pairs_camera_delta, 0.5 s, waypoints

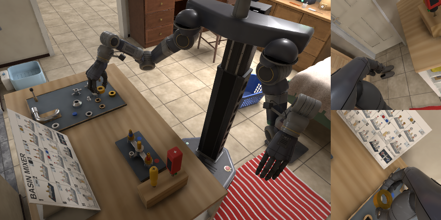R -315 -102 1068, -4 72 70, -60 54 -59, 32, tips 15 22 124, 24 69 126, 6 70 125, -10 43 56, -22 42 51. L 364 189 799, -4 72 69, 62 -52 58, 96, tips 15 12 123, 21 -106 124, 4 -106 125, -13 -107 122, -28 -104 102. Base. Camera 1693, 4 -72 -70

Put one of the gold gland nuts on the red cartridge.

R: position x=+110 y=+95 z=-100 rotation rx=+1.6 ry=-23.7 rz=-22.9 grip=-14 thumb thumb_x=+2 thumb_y=+22 thumb_z=-6 index index_x=-1 index_y=-11 index_z=-3 middle middle_x=+0 middle_y=-10 middle_z=-3 ring ring_x=+0 ring_y=+0 ring_z=+0 little little_x=+0 little_y=+0 little_z=+0 | L: position x=+0 y=+0 z=+0 | base forward=+0 left=+0 turn_left=+0.0
